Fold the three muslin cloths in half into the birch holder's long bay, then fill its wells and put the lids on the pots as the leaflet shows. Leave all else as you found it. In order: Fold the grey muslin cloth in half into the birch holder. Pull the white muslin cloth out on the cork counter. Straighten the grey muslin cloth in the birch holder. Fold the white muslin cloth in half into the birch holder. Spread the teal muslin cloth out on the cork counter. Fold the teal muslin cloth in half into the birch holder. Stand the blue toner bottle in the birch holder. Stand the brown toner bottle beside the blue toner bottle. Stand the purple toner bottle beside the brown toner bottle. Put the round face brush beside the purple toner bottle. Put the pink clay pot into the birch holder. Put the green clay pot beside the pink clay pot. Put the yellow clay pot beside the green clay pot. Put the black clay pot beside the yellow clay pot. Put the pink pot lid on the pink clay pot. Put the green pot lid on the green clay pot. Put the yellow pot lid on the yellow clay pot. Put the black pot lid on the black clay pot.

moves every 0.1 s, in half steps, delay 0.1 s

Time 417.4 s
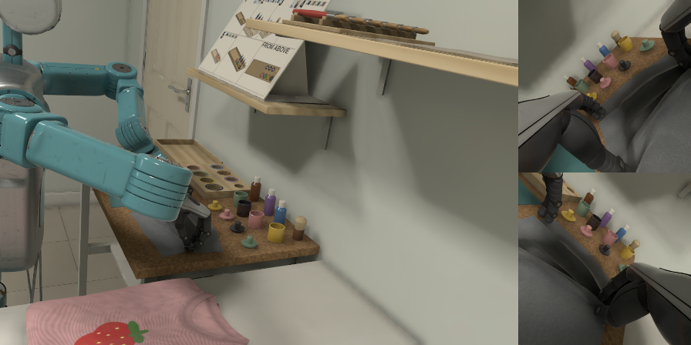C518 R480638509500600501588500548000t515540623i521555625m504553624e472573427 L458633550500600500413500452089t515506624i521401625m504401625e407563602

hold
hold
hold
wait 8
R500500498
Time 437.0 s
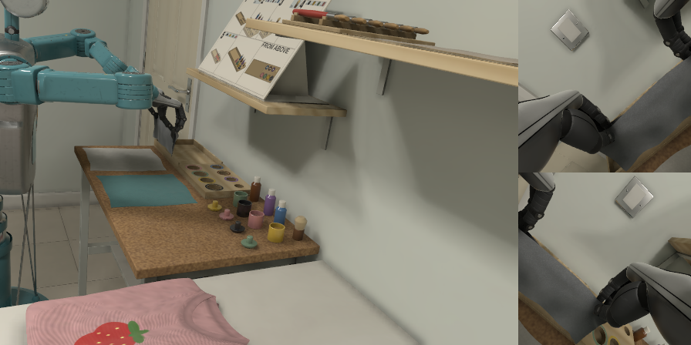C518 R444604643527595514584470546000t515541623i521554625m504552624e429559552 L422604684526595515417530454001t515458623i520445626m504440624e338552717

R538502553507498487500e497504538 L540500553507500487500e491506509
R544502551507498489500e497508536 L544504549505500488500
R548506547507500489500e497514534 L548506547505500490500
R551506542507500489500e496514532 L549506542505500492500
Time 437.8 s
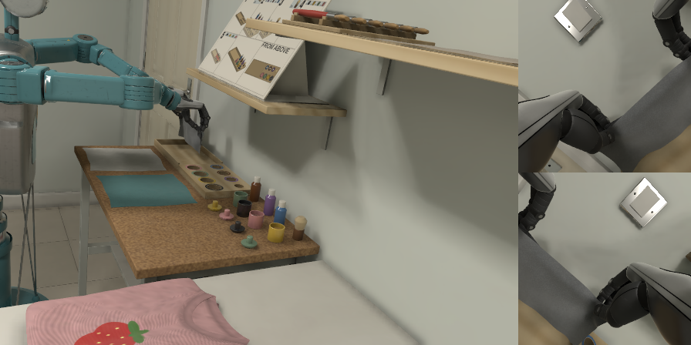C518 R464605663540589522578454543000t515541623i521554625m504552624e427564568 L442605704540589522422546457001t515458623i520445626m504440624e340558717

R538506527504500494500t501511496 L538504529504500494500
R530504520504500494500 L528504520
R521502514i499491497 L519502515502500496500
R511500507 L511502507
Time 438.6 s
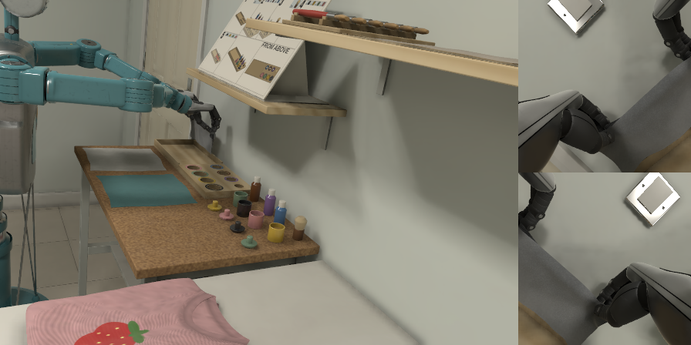C518 R473606670544587524576450542000t515541623i520554625m504552624e425567575 L450606710544587524424550458001t515458623i520445626m504440624e344562715

Ri500491496
hold
hold
hold
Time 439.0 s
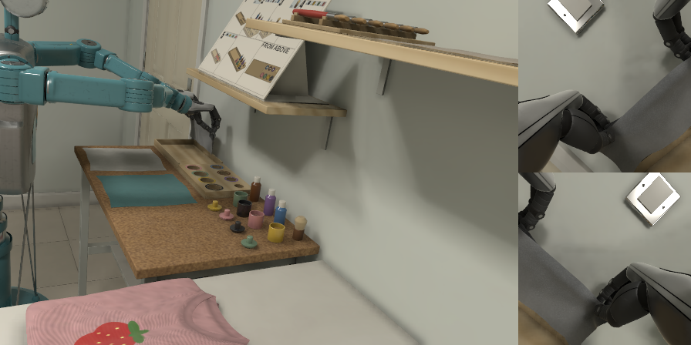C518 R473606670544587524576450542000t515541623i521554625m504551624e425567575 L450607710544587524424550458001t515458623i520445626m504440624e344562715

hold
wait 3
R500504500 L500504500
R502510500 L502508500
R502516500 L502516500
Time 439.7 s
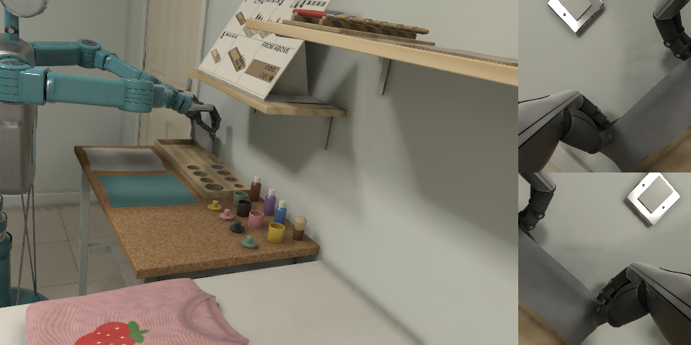C518 R473607670544587524576450542000t515541623i521554625m504551624e425567575 L450607710544587524424550458001t515458623i520445626m504440624e344562715

R502520500502498500500 L502520500
R500526500 L500526500
R500532498500500498500 L498530498
R494530496500500498500e500512500 L494530494500500498500e498512502
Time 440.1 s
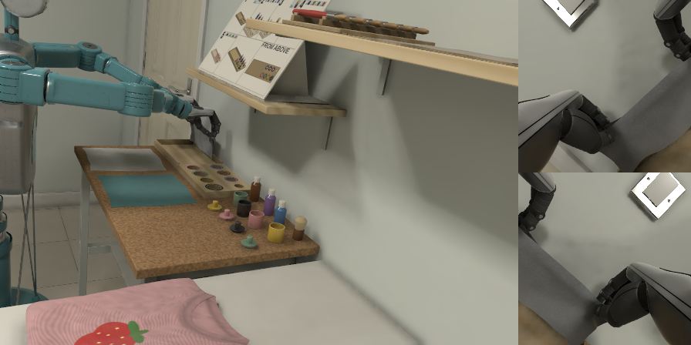C518 R473612670544587525576450542000t515541623i521554625m504551624e425570575 L451612710544587524424550458001t515458623i520445626m504440624e344564714

R487528493502500498500e502510494 L487528493
R483524489 L481524491500500498500
R479524488 L477522490502500498500
R477522488500500498500 L477522488
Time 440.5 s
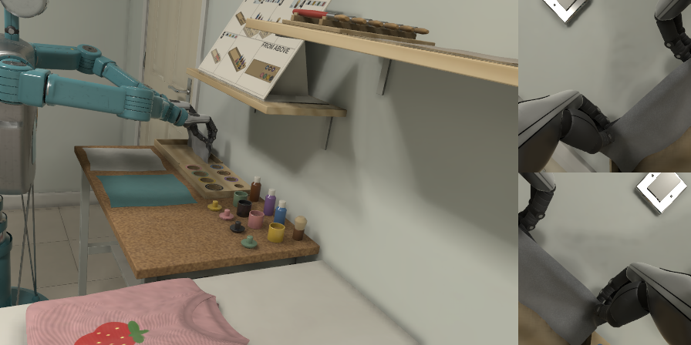C518 R470617668545586525575449542000t515541623i521554625m504551624e425573574 L448617709545586524425551458001t515458623i520445626m504440624e343567715

R477520488 L479520488502500498500
R481518489502500498500 L481518489
R485514491 L483516491
R487512493 L487512493
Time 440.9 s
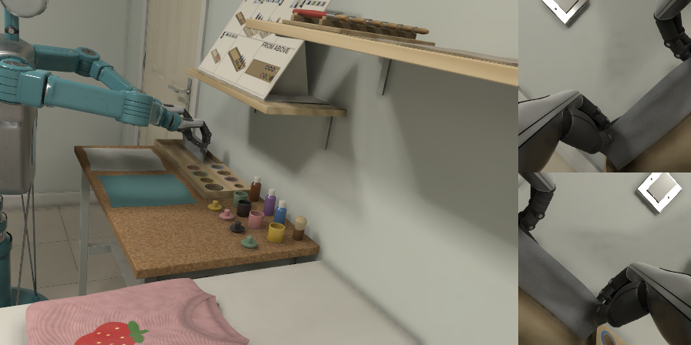C518 R466622665546585526574447541000t515541623i521554625m504551624e426576571 L443622706546585525426553459001t515458623i520445626m504440624e341571717

R492508495 L492508495
R496504498 L496504498500500498500
hold
R500500500500500498500
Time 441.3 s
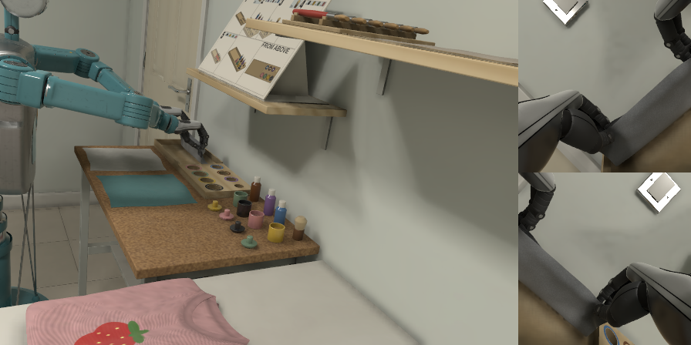C518 R464623665546585526574447541000t515541623i521554625m504551624e426577571 L442623705547585525426553459001t515458623i520445626m504440624e340572717

hold
hold
hold
R498502500 L498502498
R496506498 L496506498
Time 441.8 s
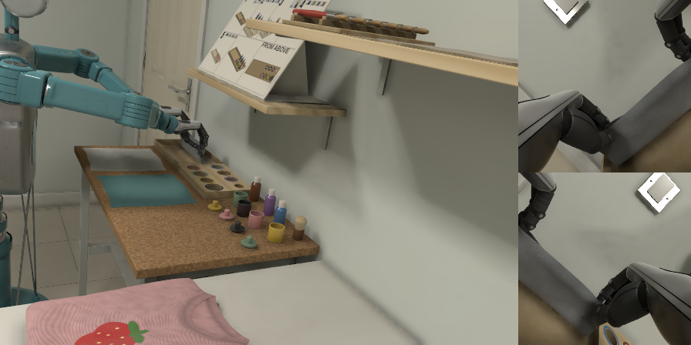C518 R464623665547584526574446541000t515541623i521554625m504551624e426577571 L442623705547585525426553459001t515458623i520445626m504440624e340572717

R494510496 L494510496
R492512497 L492512497
R490516495 L490514495502500500500
R488518495e500506500 L488518495
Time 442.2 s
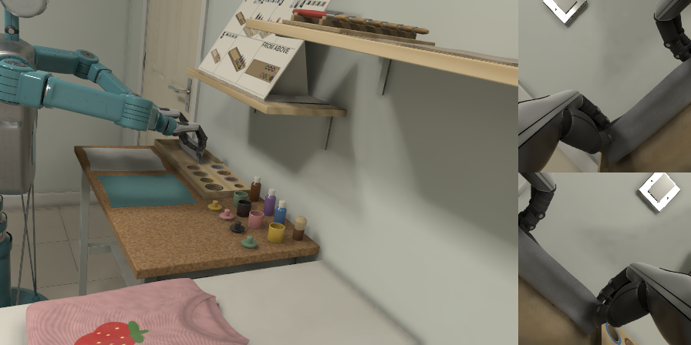C518 R463625664547584526574446541000t515541623i521554625m504551624e426578570 L440625705547585525426553459001t515458623i520445626m504440624e340573717

R487518493502502498500e498506500 L488520495e498506500
R487518493 L487520493500500498500e496506500
R485518493 L485516491
R485518493500500498500 L483518493502500498500
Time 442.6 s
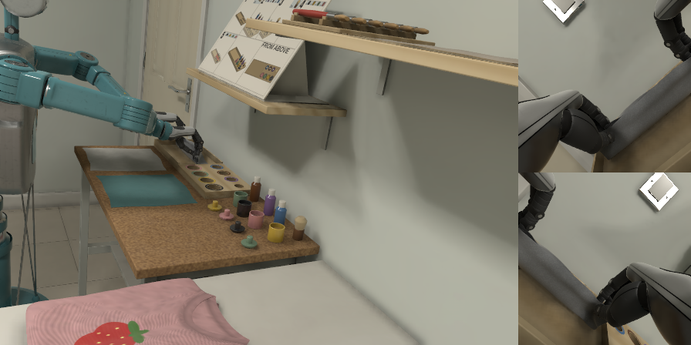C518 R460629663548584527573445540000t515541623i521554625m504551624e425580570 L438629703548584526426554459000t515458623i520445626m504440624e339575717

R483518491 L485518493
R483516491 L485516491
R485512491 L485512493
R490510495 L487510493
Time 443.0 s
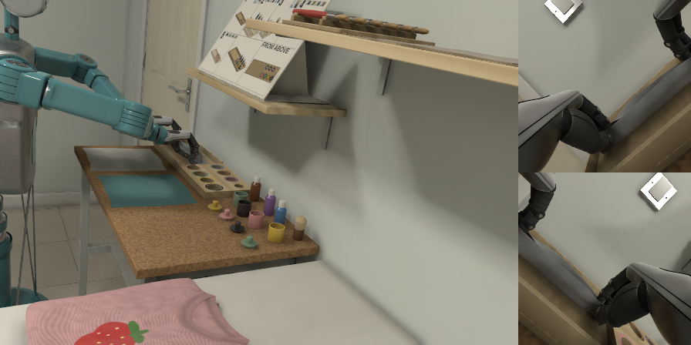C518 R457632661549583527573445540000t515541623i521554625m504551624e425583569 L434632701548583527427555460000t515458623i520445626m504440624e337578718

R492510497500500498500 L490510495
R494506496 L494506496
R496502498 L496502500502500498500
L500500500
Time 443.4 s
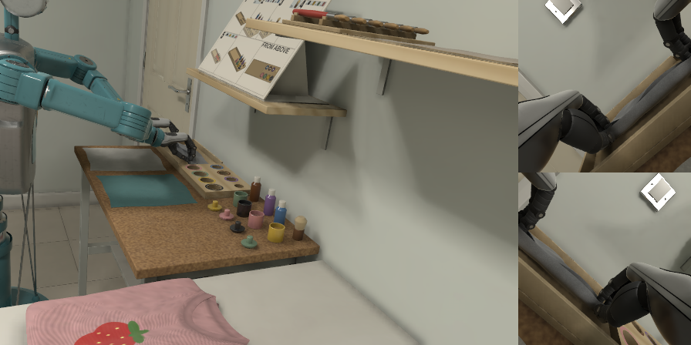C518 R455634660549583527572444540000t515541623i521554625m504551624e425584568 L433634701548583527427555460000t515458623i520445626m504440624e337579718

L500500500500500500500
R500500500
L500500500
hold
Rt501508497i500494497m500500499 Lt502492497i500510496m501500500
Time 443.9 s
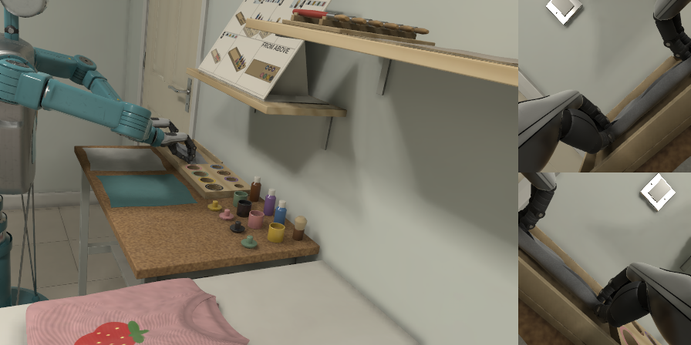C518 R455634660549583527572444540000t515541623i521554625m504551624e425584568 L433634701549583527427556460001t515458623i520445626m504440624e337579718

Rt500498500i500503500m500508501 Lt501503500i501500499m500496501
Rt500487501i500512500m500515501 Lt501514501i501490499m500492501
Rt500484502i500514501m500516502 Lt500517502i501486500m500492501
Rt500486502i500512501 Lt500515502
Lt500507500
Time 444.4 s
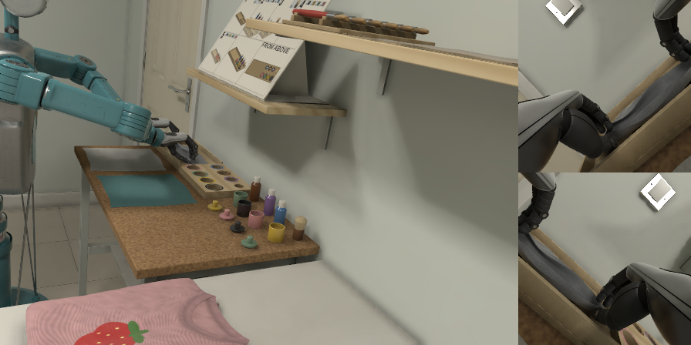C518 R455634660549583527572444540017t515531624i521563625m504564625e425584568 L433634701549583527427556460018t515468624i521437625m504434625e337579718

Rm500501500 Lt500504500m500499500
Lt500504500
Rt499496500 Lt499505501
Lt499506501
hold
Rt499496500 Lt499505500
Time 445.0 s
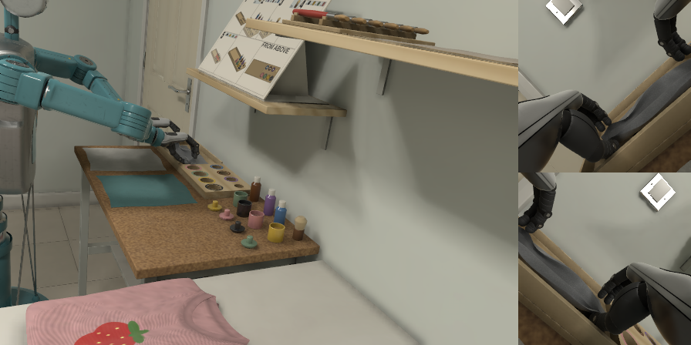C518 R455633660549583526573444540028t515526624i521569626m504569626e425584568 L433633701549583527427556460028t515474624i522431626m504431625e337579718

hold
Rt499495500 Lt499505500
hold
Lt499506501
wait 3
Rt500495501
R496502498 L496502498
R494498496 L492498497t500504500
R490492495500498502500 L490494495498500502500
R485486493500500504500 L485488493
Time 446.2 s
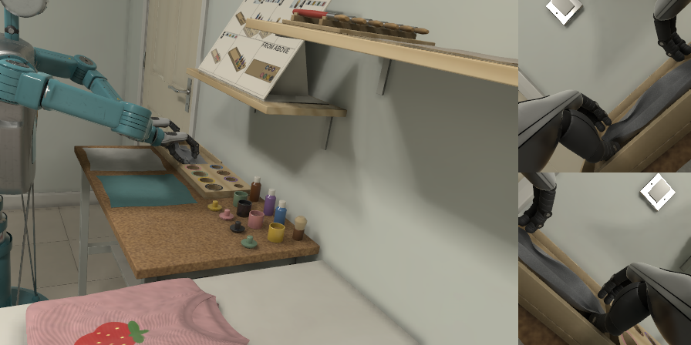C518 R455633660549583526573444540029t515525624i521569626m504569626e425584568 L432633700549583527427556460030t515476625i522431626m504431625e337579718

R481482489498500504500 L483480489498500504500t500502500e495480508
R479478488496500506500e507478491 L479476488496500506500e493474509
R477474486496500506500t500499500 L477474488496500506500t500499500e491474511
R477472488495500508500t500501500 L475474488497500508500t500497500
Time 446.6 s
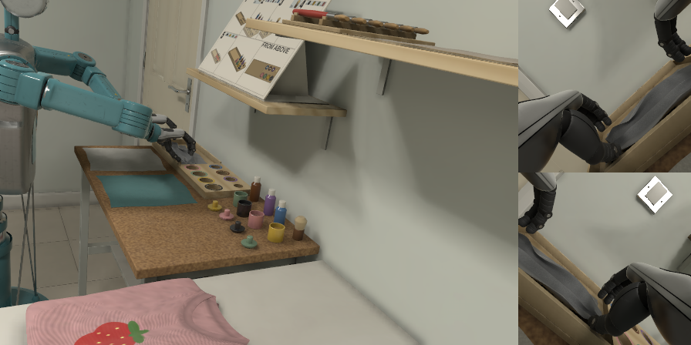C518 R451629657546585526575448541033t515521625i521569626m504569626e426580566 L428629698546585525425552459033t515479624i522431626m504431625e335574720

R477474488495500510500t500503500 L475474488495500510500
R477472488495500510500 L477472488495500510500t500498500
R475474486493500511500t500502500 L477474488495500512500
R477474486493500511500 L477474486493500513500
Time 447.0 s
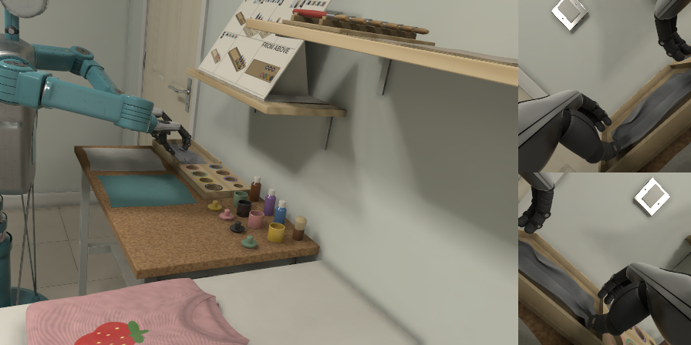C518 R445624654539589522578455543030t515524625i521569626m504569626e428576564 L423623695540589522422545457030t515476624i522431626m504431625e333569722

R477474486493500513500 L475474486493500513500
R475474488493500513500e504472496 L475474488495500510500
R475474488493500513500 L477474488495500510500
R477474488493500511500 L477474488493500513500
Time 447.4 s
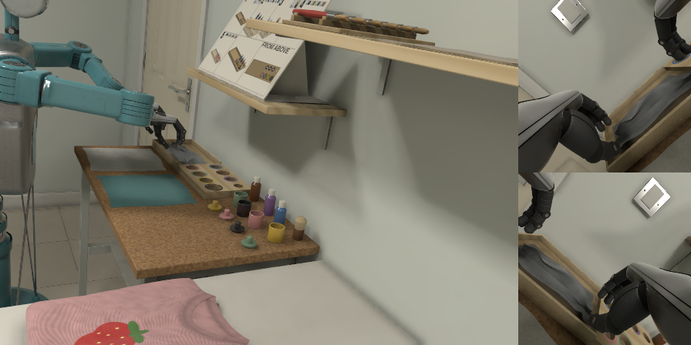C518 R440619652532593518581463545030t515524625i521569626m504569626e428572563 L418619693533593518419538455030t515476624i522431626m504431625e331566723

R477474488495500512500 L477474488493500513500e492470503
R477474486495500512500 L475474486493500513500
R477476488495500510500 L477476488495500512500
R481480489495500508500 L481480489495500510500
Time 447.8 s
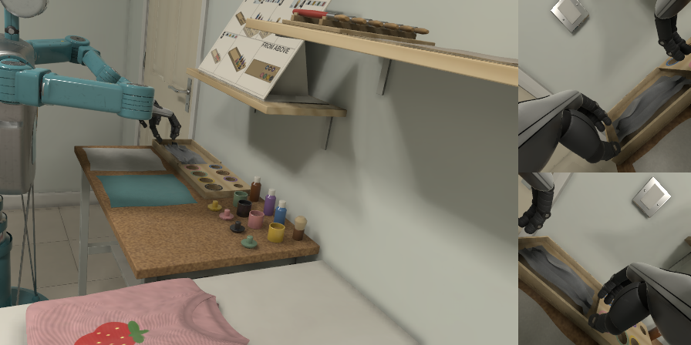C518 R435613649524596514584472546030t515524625i521569626m504569626e429568561 L412613690525596513416528454030t515476624i522431626m504431625e329560724

R485484493494500506500 L485484493496500506500
R490488495496500506500 L490488495498500504500
R492492497498500504500 L494492496498500504500
R496496498498500502500
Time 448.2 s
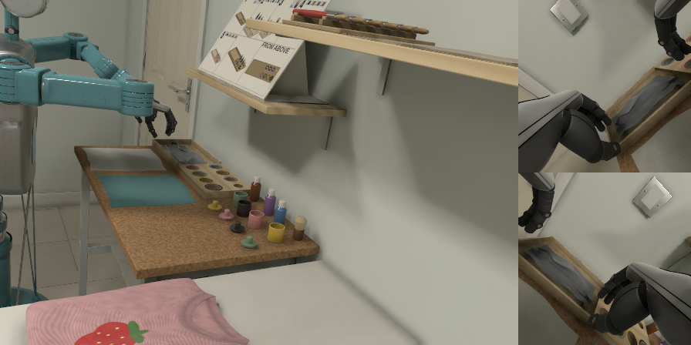C518 R432610647519597511585478547030t515524625i521569626m504569626e429565561 L409610688520597511415522453030t515476624i522431626m504431625e328557724

hold
L500500500
hold
Rt500499500i500501500m500502500 Lt500502500i499498500m500497500
R496504496t500494500i500507500m500507500 L496504496t500507500i499493500m500493500
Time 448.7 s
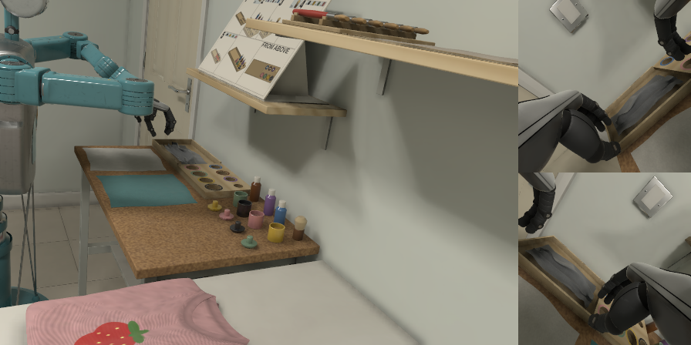C518 R431609647518598510585479548030t515524625i521569626m504569626e429565561 L409609687518598510414521453030t515476624i522431626m504431625e328557724

R489508493498502502500t500493500m500507500 L490508495498500502500m500493500
R483514489496502506500 L483512493496502506500
R475518488497502508500 L479516490497502508500
R469522482497502508500e500504500 L471522486497502508500
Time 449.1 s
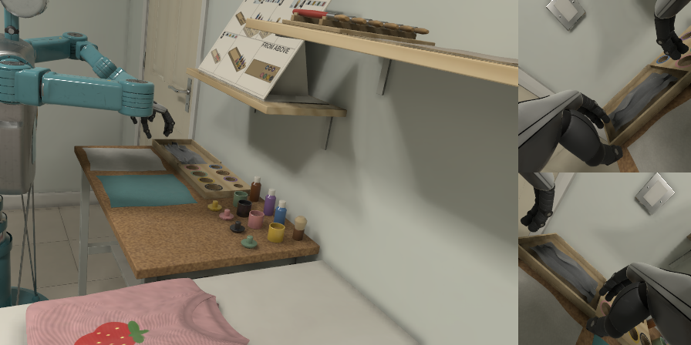C518 R428611645516598509586482547043t515518625i521576626m504576626e429566561 L406611686516598509413518453043t515482624i521424626m504424625e328557724

R464526479495502508500 L467526482495502508500
R462526477495504510500 L465526483495502510500e494502502
R460528477495504512500 L465528483495504510500e494502502
R460528477495504510500 L464528481495504510500
